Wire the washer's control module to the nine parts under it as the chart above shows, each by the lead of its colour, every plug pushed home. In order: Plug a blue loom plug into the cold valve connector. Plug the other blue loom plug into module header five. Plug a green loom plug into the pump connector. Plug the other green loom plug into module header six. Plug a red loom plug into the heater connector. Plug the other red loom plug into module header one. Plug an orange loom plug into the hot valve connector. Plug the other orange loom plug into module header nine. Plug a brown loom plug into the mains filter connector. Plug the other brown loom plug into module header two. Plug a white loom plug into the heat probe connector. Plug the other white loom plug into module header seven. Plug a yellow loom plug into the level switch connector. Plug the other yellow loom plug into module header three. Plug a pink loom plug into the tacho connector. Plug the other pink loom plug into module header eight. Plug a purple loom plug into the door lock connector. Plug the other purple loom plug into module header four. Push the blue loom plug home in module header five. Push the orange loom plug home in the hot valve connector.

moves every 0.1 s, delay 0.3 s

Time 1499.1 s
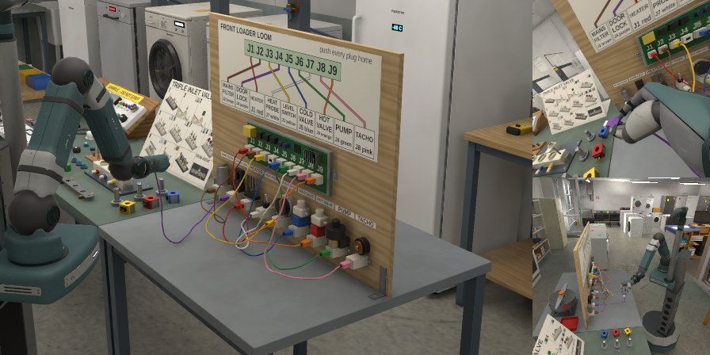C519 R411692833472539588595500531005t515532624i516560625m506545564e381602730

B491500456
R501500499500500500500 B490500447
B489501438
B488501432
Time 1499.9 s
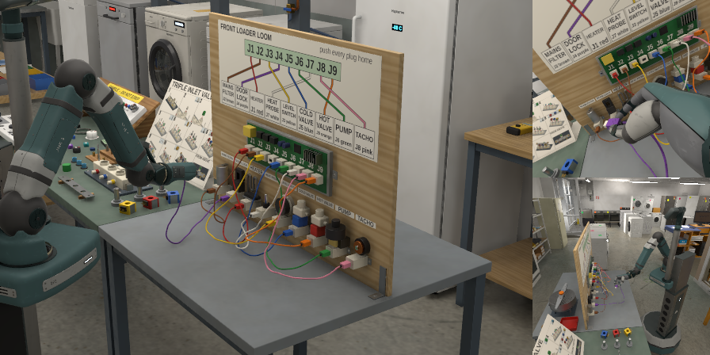C519 R437692816492539592600500508005t515532624i516560625m506545564e384602723

B491501446
B493501456
B495501469
R500500500 B498500483
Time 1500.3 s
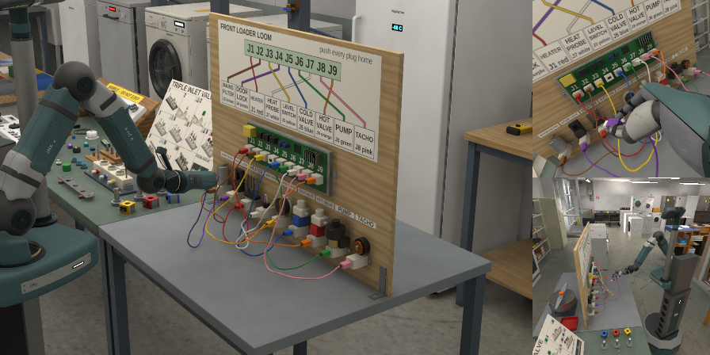C519 R458692795514539591599500485005t515532624i516560625m506545564e385602717

R500500500 B499500492
R499500501 B495501493
B488501489
B481501488
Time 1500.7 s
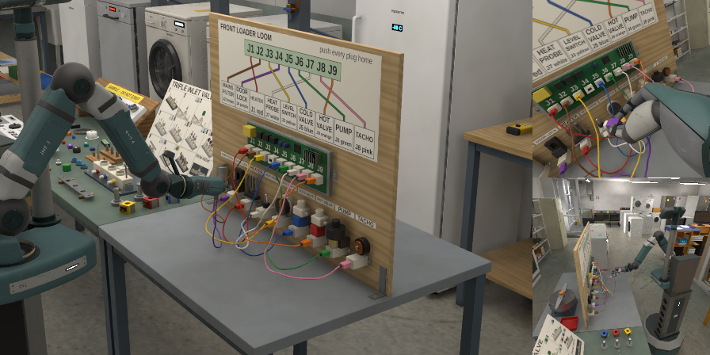C519 R465692785522539589597500476005t515532624i516560625m506545564e385602714

B474501488
R500499500 B468500486
B461500483
B456500478
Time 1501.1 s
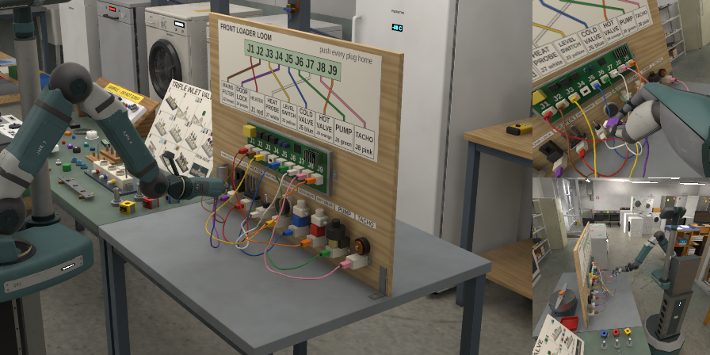C519 R465692782526539588596500472005t515532624i516560625m506545564e382602715

R500500499 B451501472
B446501468
B442501466
B438501463
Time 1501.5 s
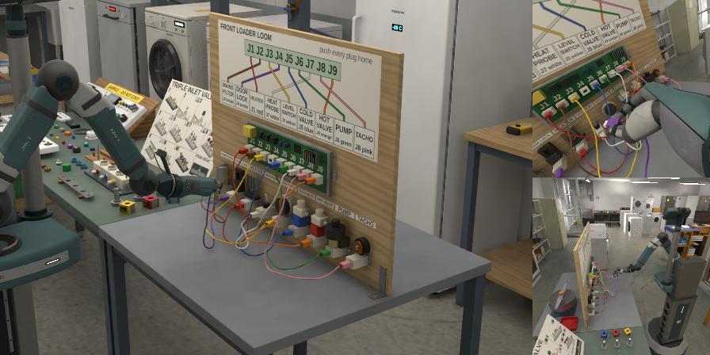C519 R460692784532539586594500465005t515532624i516560625m506545564e372602723

B435501458
B432501454
B430502452
B429502450
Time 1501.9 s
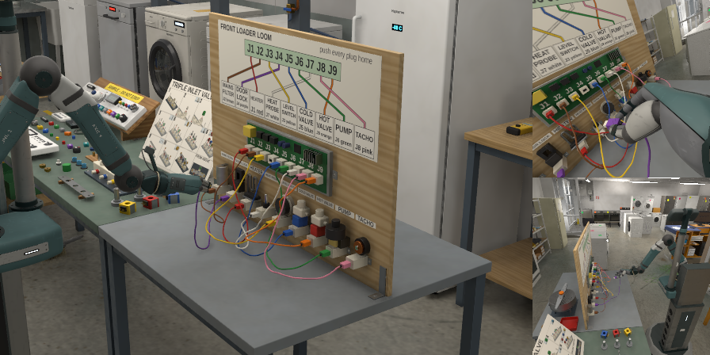C519 R453692787541539582590500456005t515532624i516560625m506545564e358602737

B428502450
B428502448
R500500500 B429503448
B430503449
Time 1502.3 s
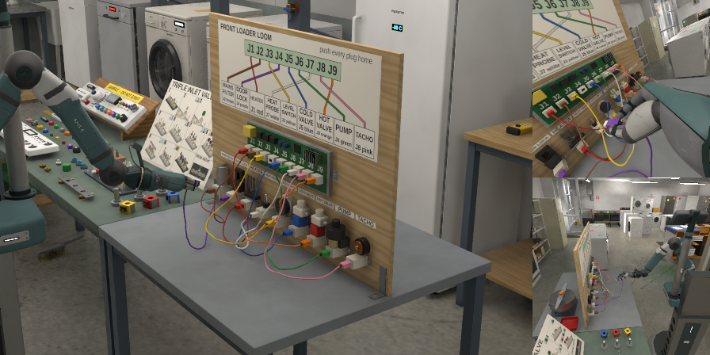C519 R445692791552539576582500443005t515532624i516560625m506545564e344602755

B431503452
B433503453
B436502455
B441502458
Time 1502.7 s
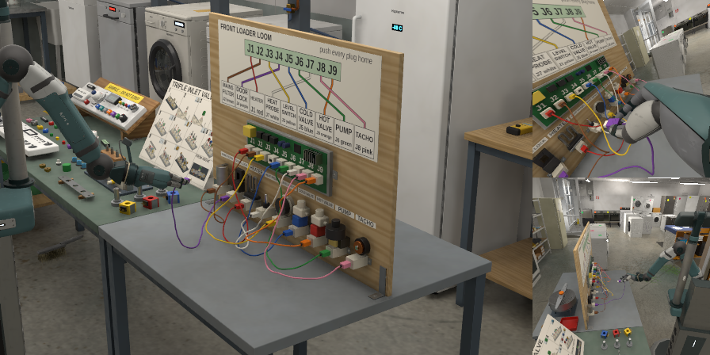C519 R436692797565539566571500430005t515532624i516560625m506545564e331602776

B444502460
B449502463
B453502468
B460501472
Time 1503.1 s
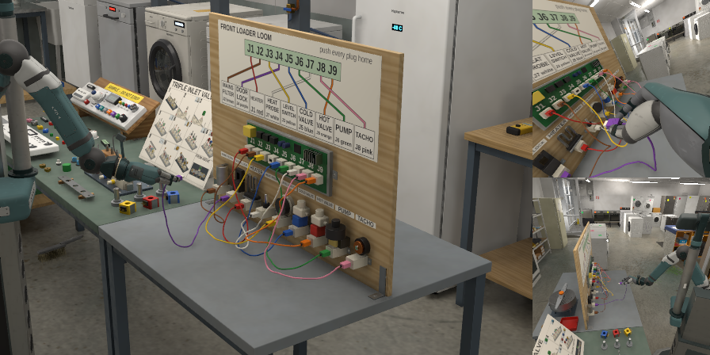C519 R430692803573539556561500421005t515532624i516560625m506545564e323602796

R500500499 B465501477
B471501480
B478501484
R500500500 B485501490
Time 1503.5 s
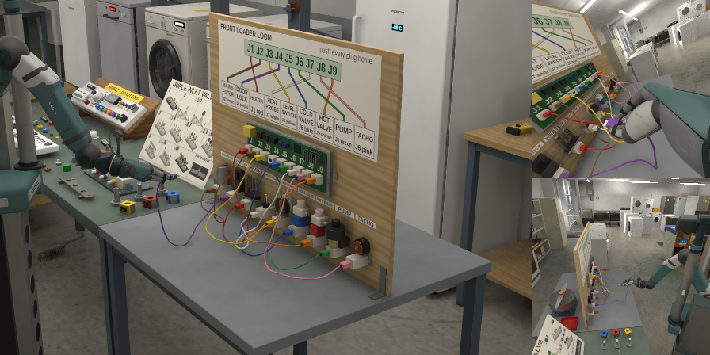C519 R426692806578539549553500416005t515532624i516560625m506545564e319602812

B491500494
hold
hold
hold
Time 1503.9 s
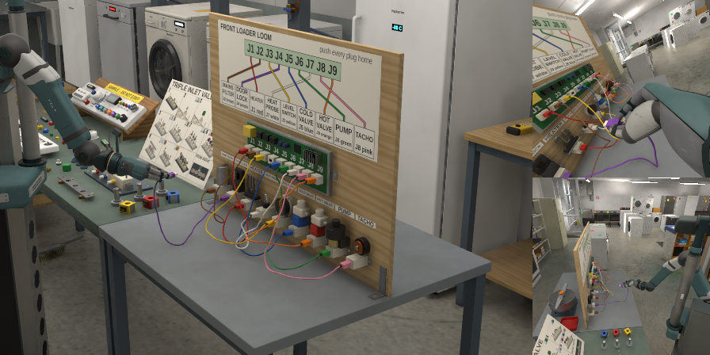C519 R424692810580539545549500413005t515532624i516560625m506545564e318602820

hold
hold
hold
R512495495 B500500500
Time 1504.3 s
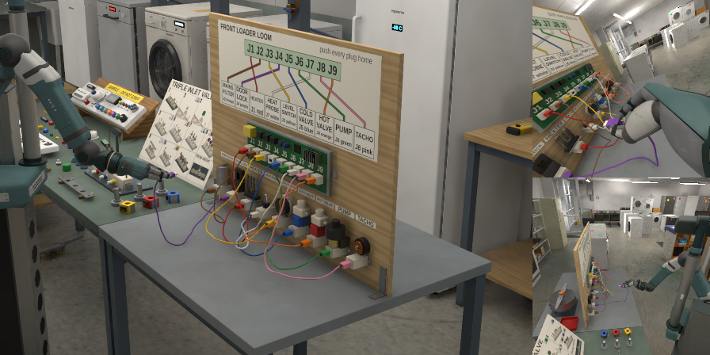C519 R424692810580539545549500413005t515532624i516560625m506545564e318602820

R524490490501501499500
R534487486502502498500
R539486484502502498500
R541484482501502498500
